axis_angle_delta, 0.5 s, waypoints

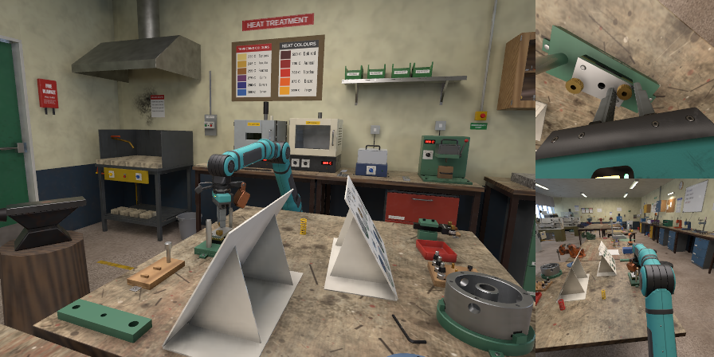R 933 153 75, 1 0 -100, -54 -84 0, 32. Base. Camera 1774 945 445, -81 -56 -17, -57 82 2

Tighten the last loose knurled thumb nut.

position: 0.0 0.0 0.0; rotation: -0.01 0.01 1.00 30.1
base: 0.0 0.0 0.0
